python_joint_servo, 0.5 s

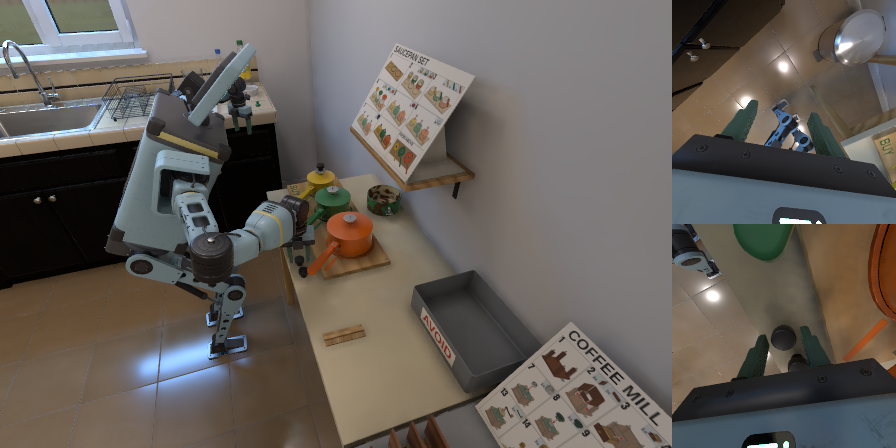R joints 103 86 -79 129 -97 84 -36, 373 -393 789, 0 0 -100, 98 -18 0, 45. L joints 126 99 -71 136 106 -106 -100, 300 424 935, -1 0 -100, 66 -75 -1, 70. Torso joints 315. Base. Camera 230 -1246 1602, 24 75 -62, 95 -31 -1
right.servo_j([1.791, 1.494, -1.378, 2.253, -1.696, 1.467, -0.627])
right.gripper.move(0.045)
left.servo_j([2.194, 1.732, -1.244, 2.373, 1.842, -1.842, -1.742])
left.gripper.move(0.070)
torso.move(0.315)
base.move(0.000, 0.000, 0.000)

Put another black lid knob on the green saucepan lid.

right.servo_j([1.784, 1.493, -1.381, 2.251, -1.703, 1.459, -0.626])
right.gripper.move(0.005)
